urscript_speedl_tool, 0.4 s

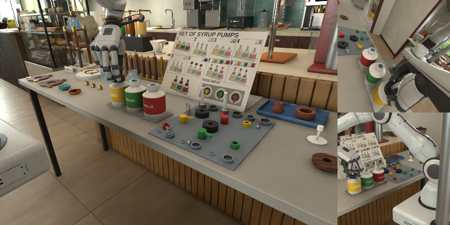R -213 219 860, 1 100 -1, -13 -1 -99, 40, tips 18 36 176, 34 97 178, 9 97 178, -14 61 80, -31 60 72. Base. Camera 338, -2 41 91, 100 4 0

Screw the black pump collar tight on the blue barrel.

speedl(in_tool([0.002, -0.002, 0.001, -0.01, -0.01, 1.45]), a=5)
rq_move(210)
set_thumb([0.004, 0.001, -0.001])
set_index([0.000, 0.000, 0.000])
set_middle([0.000, 0.000, 0.000])
set_ring([0.000, 0.000, 0.000])
set_little([0.000, 0.000, 0.000])
set_base([0.000, 0.000, 0.000])
